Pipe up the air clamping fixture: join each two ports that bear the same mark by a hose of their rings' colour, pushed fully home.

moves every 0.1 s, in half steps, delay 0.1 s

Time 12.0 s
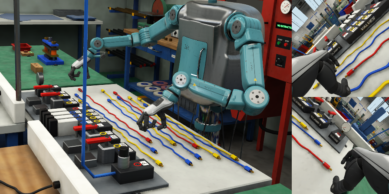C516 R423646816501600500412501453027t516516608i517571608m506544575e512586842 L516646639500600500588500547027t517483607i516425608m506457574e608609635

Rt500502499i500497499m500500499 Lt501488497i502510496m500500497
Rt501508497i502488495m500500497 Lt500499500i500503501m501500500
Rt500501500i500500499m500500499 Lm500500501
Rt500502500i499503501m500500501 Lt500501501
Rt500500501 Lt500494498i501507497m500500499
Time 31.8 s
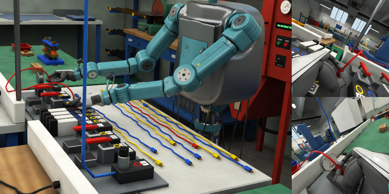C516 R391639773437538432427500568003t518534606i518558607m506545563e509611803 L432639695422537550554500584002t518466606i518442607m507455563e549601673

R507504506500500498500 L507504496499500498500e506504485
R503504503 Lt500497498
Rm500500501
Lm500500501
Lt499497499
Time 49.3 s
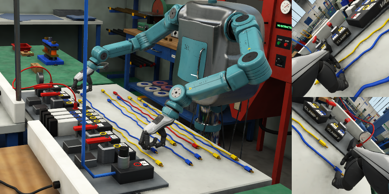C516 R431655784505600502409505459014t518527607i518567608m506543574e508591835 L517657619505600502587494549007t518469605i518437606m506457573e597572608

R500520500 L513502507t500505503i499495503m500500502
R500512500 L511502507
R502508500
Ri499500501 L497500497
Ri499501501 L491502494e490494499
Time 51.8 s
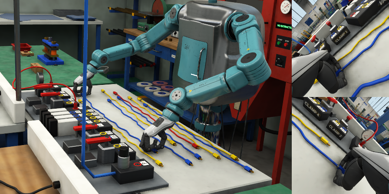C516 R431659783504600502409505459004t517532606i518559607m506543573e508593834 L517659619504600502587496549003t518466606i518440606m506457571e596573609

Rm500500497 L506508501m500500497
Rt500502499m500500497 Lm500500497
Ri500497500m500500497 Li500503500m500500497
Rm500500497 Lm500499498
Rt500503499i500496499m500500497 Lt501496498i501504499
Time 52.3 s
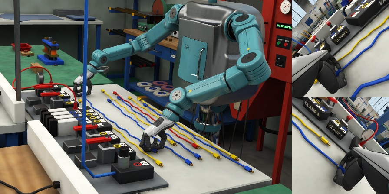C516 R431659784504600502409505459003t518533606i519559607m506544568e508593834 L517659619504600502587496549003t518466606i518440607m506457566e596573609

Rt500506497i501493497m500501498 Lt501493497i501506498
Rt501509496i502490496m500501498 Lt501490495i501509496m500500499
Rm500501498 Lm500499498
R502504500t501510495m500501498 L504506501i501508497
R502498500 L504498501
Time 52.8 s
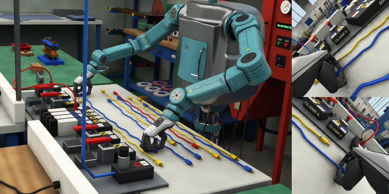C516 R431659784504600502409505459002t518534606i519557606m506545564e508593834 L517659619504600502587495549002t518465605i519442606m506455564e596573609

R502490500t501510495m500500499 L504490501
R500480500i501491496 L502482500
R500476500 L500476500
R500482500 L500484500
L500494500
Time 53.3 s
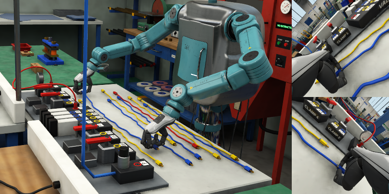C516 R432655784505600503409505459002t518534606i519557607m506545563e508591835 L518656619505600502587495549002t518465606i518442606m506455563e598571608

hold
hold
R500500498 L500500498 B500499500
R504500493 L504500493 B500497500
R507500487 L507500487 B500494500
R509502482 L511500482 B500490499
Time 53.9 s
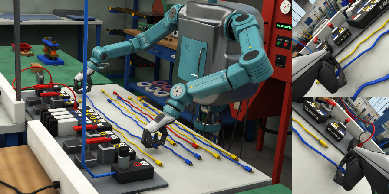C516 R432654783505600503409505459002t518534606i519557607m506545563e508591836 L518655619505600502587495549002t518465606i518442606m506455563e598570608

R512502478 L512500478 B500488499
R512500476 L512500478 B500487500
R512500476 L514500477 B500487500
R512500478 L514500479 B501488499
R509500482 L511500482 B501490499
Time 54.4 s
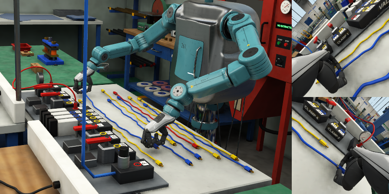C516 R432655784505600503409505459002t518534606i519557607m506545563e506593840 L518655619505600502587495549002t518465606i518442606m506455563e598569613

R508500485 L508502485 B500493500
L504502491 B500496500
hold
hold
hold
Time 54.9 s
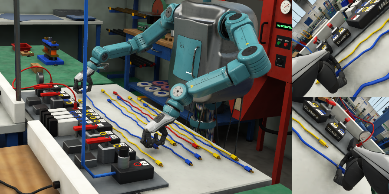C516 R432654784505600502409505459002t518534606i519557607m506545563e504594842 L517655619505600502587495549002t518465606i518442606m506455563e598568616

R500500500
hold
hold
R500482500497500505500 L500484500497500505500
R500466500496500509500 L500466500496500509500
R502456500496500507500 L502456500496500507500
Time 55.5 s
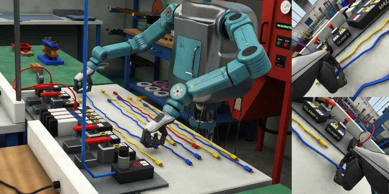C516 R432654784505600502409505459002t518534606i519557607m506545563e505594842 L517655619505600502587495549002t518465606i518442606m506455563e599568616

R500454500 L499452498499500504500
R497448497 L497448495
R493442494498500500500 L495442495502500500500
R494432492496498499500 L493432494504500501500
R494424490495498497500 L492422492505502503500
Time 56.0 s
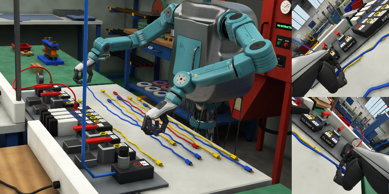C516 R431640783500600500409500459002t518534606i519557607m506545563e504589846 L517641618500600500587500549002t518465606i518442606m506455563e604563615

R491412487495498497500 L490412489505502503500
R487406484495500497500 L487404486505500503500
R482400481493500496500 L480400482507500504500
R475400477491502496500 L472400479509498504500
R460408469489506495500 L456406470511496505500e474476496
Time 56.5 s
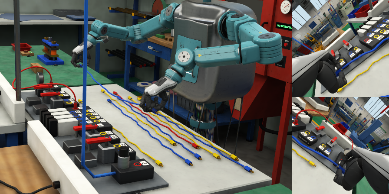C516 R429620780502600495409500458002t518534606i519557607m506545563e497583845 L514620616497600504588500548002t518465606i518442606m506455563e608556614

R446418462487512495500 L441418463513492507500e456478495
R429438453483518494500 L424436456514488510500
R421456447483522494500 L415456452516484510500
R417472444483524496500 L406472454516482510500
R416484442480524497500 L404484457515482512500
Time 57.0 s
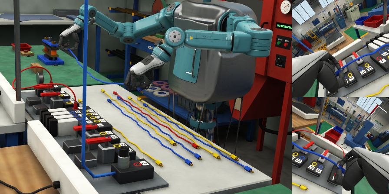C516 R413598768507598481405501470002t518534606i519557607m506545563e483580829 L497598606489598517583500555002t518465606i518442606m506455563e596552614

R418492440478526497500 L398490470515482514500
R423494437478528498500 L394494486515480516500e408504522
R430496433480528499500 L394496504515480516500
R439498433479526501500 L395498517515480516500
R448500435479524503500 L397500532514482518500
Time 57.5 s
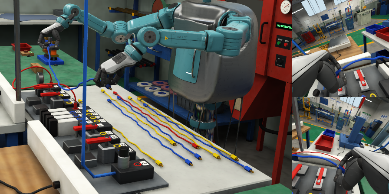C516 R393595751504592462400501492002t518534606i519557607m506545563e474576806 L469595601475593528573499568002t518465606i518442606m506455563e572553618

R458504438477522502500 L402502545512482517500
R468506438477522502500 L413504560512484517500
R480510441476522504500 L422502573512486517500
R495516447478518505500 L437502585512488517500e465508526
R506520452478516505500 L451502597512488517500e479506517
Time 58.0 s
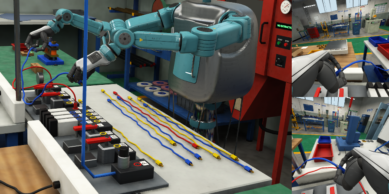C516 R383595734494583444401500512002t518534606i519557607m506545563e473574791 L445594614457584534562500578002t518465606i519442606m506455563e553556629

R517522457478514505500 L467502605510490517500e489510510
R526528461481512503500 L481502609511492515500e494516507
R533528469483510504500 L493500610511494515500e497520505
R538528472482508506500 L501500612509494513500e498524508
R541528475482506506500 L507502611509496513500t502490495i501509497e493526511
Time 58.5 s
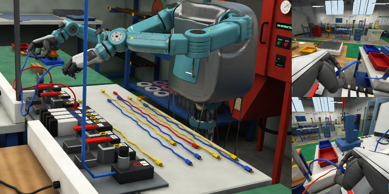C516 R387601723484571432403500523002t518534606i519557607m506545563e478585789 L436594641443573538556500583002t518465606i519442606m506455563e550559632

R545530478483504504500 L509504610509496513500e490528514
R544532480484504504500 L512510606507496512500
R546534483484502504500 L514514607507498514500
R546534483484500504500e538542512 L515524605506498516500
R546534483484500504500e540540514 L514536600504498517500
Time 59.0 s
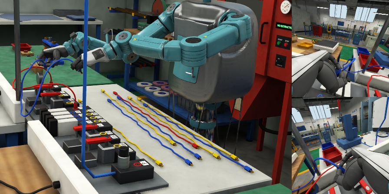C516 R398608717478560423404500528002t518534606i519557607m506545563e488599791 L439595670434563540552501585002t519465606i518442607m506455563e548568636

R543536486484496504500e538536514 L512552590503500521500
R539540491485494502500t502510495i501491495 L512570575500504525500
R532536498487490503500 L508584549498504526500
R527534501491488502500 L505594528498506526500
R523536506493484502500 L501596513496506526500e539592551
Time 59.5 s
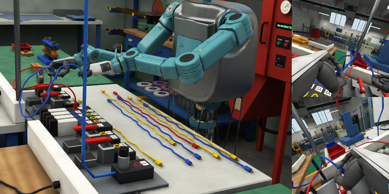C516 R409617713479548415403500524002t518534606i519557607m506545563e497608795 L442610691423548541552510585002t519465606i518442607m506455563e548586647

R523540506492482500500 L493590502494506523500e540588562
R525544508489480501500 L480578489496506517500e527568565
R529544507489478501500 L469562478497504512500e507540562
R527544507490478499500 L463542468499502506500e486512546
R523538508490482499500 L461522467e475496535
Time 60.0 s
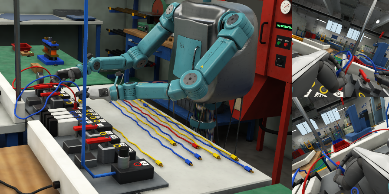C516 R415626714491542409400500510002t519534606i519557606m506545563e497607806 L439629691418536544553521582002t519465606i518442607m506455563e554604662

R517530506494488500500 L468506473e480496532
R511520505496492499500 L480504482e490504532
R505508503 L490504489e496506524
L495504495e499506514
R502500500500498500500
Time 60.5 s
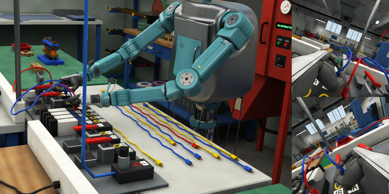C516 R420634716502536407400500497002t519534606i519557606m506545563e490599813 L431634685418535545554522582002t519465606i518442607m506455563e551604670

hold
hold
hold
hold
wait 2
Le504506509
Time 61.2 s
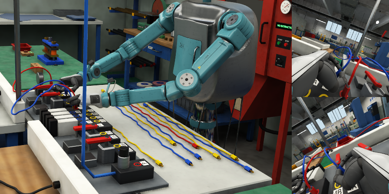C516 R420634716503536407400500497002t519534606i519557606m506545563e490598813 L431635685417535544553522582002t519465606i518442607m506455563e551605671

Le507512520
L500500502e508514527
Le507512529
Le505512528
hold
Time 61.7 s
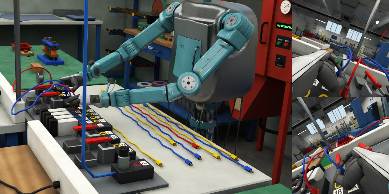C516 R421634716503536407400500497002t519534606i519557606m506545563e490598813 L430635685418535544553522582002t519465606i518442607m506455563e552607676

hold
hold
R499506498
R499514498 L500500498
R499516498 L498506493497500497500
R498516500 L497512489495498495500
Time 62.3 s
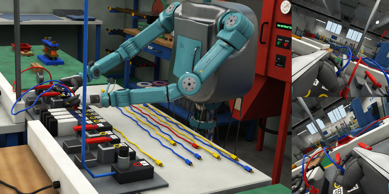C516 R420635716503536407400500496002t519534606i519557606m506545563e489598812 L430635684417535544553522582002t519465606i518442607m506455563e553608678

R498514501 L496516491
R500514502 L499514496
R499514504 L500514498498500500500
R500514502 L503512497
R500508502 L503510497500500498500t500490495i502509495e502502507
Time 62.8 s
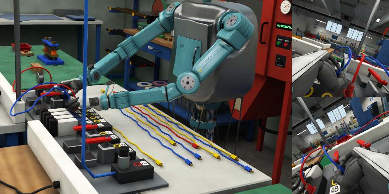C516 R420639716503536407400500496002t519534606i519557606m506545563e487596811 L430638683418538543553523582002t519465606i518442607m506455563e551607678

Le502504509
hold
hold
Rt499509496i501492497 Lt499491496i501507497
R501504502t499507496i501494497 Lt499493497i501506498
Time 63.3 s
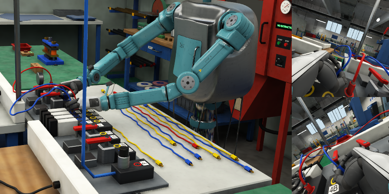C516 R420640716503536407400500497002t519534606i519557606m506545563e486595811 L430639682418538543553522582002t520466606i519443606m506455563e551607679

R500502506502500500500t499506497i501495498 L504504493500498494500t498494497i500505498e508506500
R501502511t499505497i501496498 L506500491501498490500t498495497i500504498e513510499
R501502513504500501500i501496499 L507496487501498488500e512506485
R503502513504500499500t499504498 L509498488501498488500t498496498i500503499
R503502513504500499500i500496499 L509500490501498488500
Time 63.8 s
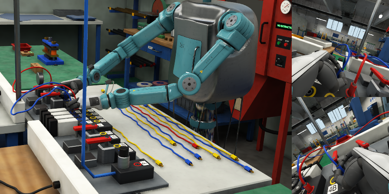C516 R420639717503536407400500496003t519534607i519557607m506545563e487596812 L431639681419542542553520582003t519466607i519442607m506455563e552608678

R503504513t499503498 L508504492502500490500
Ri500496498 L505504495501500494500
Lt499496498
Li501503499
hold
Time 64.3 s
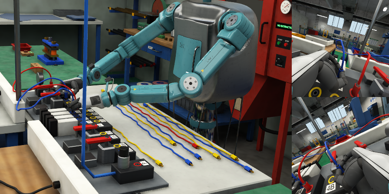C516 R420639719503538408400500496003t518534606i518558608m506545563e488596814 L433639680423548542554514583003t519466607i518442607m506455563e553607672

Rm500500501
Lm500501501
Lt498497498
Rt499507497i501493496m500499502 Lt499492496i501506497m500501502
R501506504t500513493i503488492 Lt500486492i502511493
R501508504t501517491i504484490m500500501 L500506502t500482490i502515491m500499500
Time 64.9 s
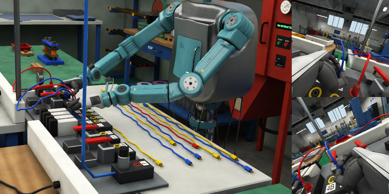C516 R420639719503538408400500496002t518534606i518558607m506545564e488596814 L433639679423548542554514583003t519467607i519442607m506456564e553607672

R500512506m500501498 L497508503m500499499
R501516504t501517490i504483490 L498512501t500482490i501514492m500499498
R503520505 L500514500
R503520503t500517490 L502516500
R505520503 L502514500i502515491
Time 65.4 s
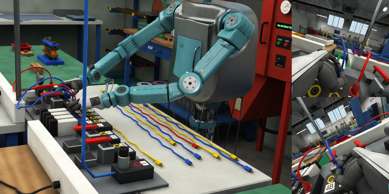C516 R420640720503538407400499497002t519534606i518557607m506545563e487595814 L432640680423548542554514583002t519465606i520443607m506455563e553607673

R503516503 L502514500
hold
hold
hold
hold
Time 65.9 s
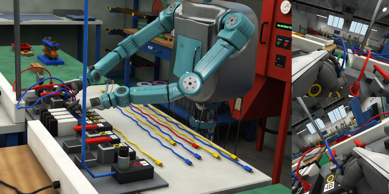C516 R420641720503538407400499497002t519534607i518557607m506545563e487595813 L432641680423547542554515583001t520465606i519443607m506455563e553607674

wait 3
R502508500t500512494i503488493 L500504500t499488494i501511494
R501498496504500499500t500504498i501496498 L500496498499500496500t499496498i500504498
R503492495515500500500t500499500i500501500 L499488498498498485500t500501500i501500500
R503488497525500500500t500498500 L499484498494498474500t501501500i501499500
R502486500531500502500t501498500i500502500 L500480502494498467500t501501500i501498500
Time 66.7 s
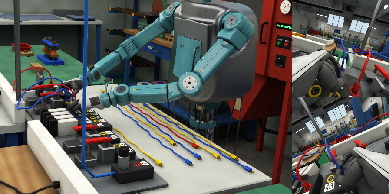C516 R420641719503542409400500496003t518534607i518558608m506545563e490598813 L433640680425552541554513583003t519466607i519442607m506455563e552606671

R500484500532500502500t501497500i500502500 L501480502492498465500t501502501i500498500
R498486501532500502500t500496500i499504499 L500482502492498465500t500504500i500497500
R498486500532502502500t500498500 L500486502492498467500t499503499i499496500m500501505
R498486500532502502500m500499503 L500490502495500478500t498501499m500500506e475472494
R500486498531500502500t499501500i500501500m500499507e480484489 Lm500500506e489484495
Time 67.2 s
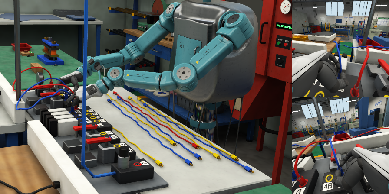C516 R421638720503564423400500496009t519529607i518562607m506545563e494603810 L433637680441572536554503584008t520470607i519439607m506455563e545597666

R500492498520500501500m500498507 L500500498500500498500t499500500i499499500m500500506
R500496500508500500500m500500506 Lm500501505
Rm500500504 Lm500501504
Rm500500503
Rm500500502
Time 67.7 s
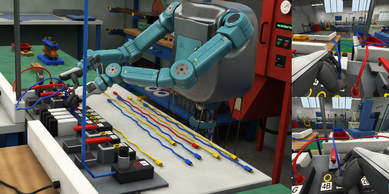C516 R421636720502577436400500497009t518530607i518564607m506543572e491601808 L433636680446577535554500584009t518470606i518436607m506456574e544595665

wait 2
R500500498t499505500i500496501 L498502501t499495500i500504501
R501500494
Rt500504500i501495500 L498502501t500496500i501505500
Ri501495500 Lt500498500i501506500
Rt500501500i500495500
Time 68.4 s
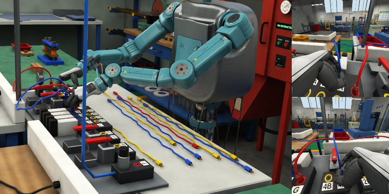C516 R421636719502577436400500497002t517534607i518560608m507543574e491601808 L433637680446577535554500584003t517466606i518440608m506456574e543595666

Rt500502500i500495500 Lt500499500i500505500
Rt500502500i501495500 Lt500498500i500506500
Rt500503500i501495499 Lt500498500
R500502502t500504499i500499499 L500500500t500497500i500500499
R499502504 Lt500496499
